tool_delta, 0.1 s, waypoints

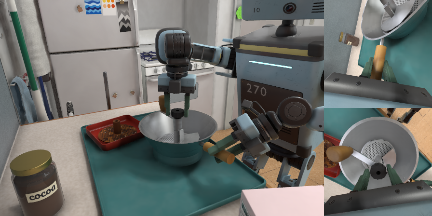R 41 285 666, -1 100 -1, 97 0 -25, 48. L 133 337 499, -81 58 7, 58 78 23, 27. Base. Camera 439, -1 37 93, 100 3 0

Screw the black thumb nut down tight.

R500501501500500501500 L501500499500499499473 B500501500
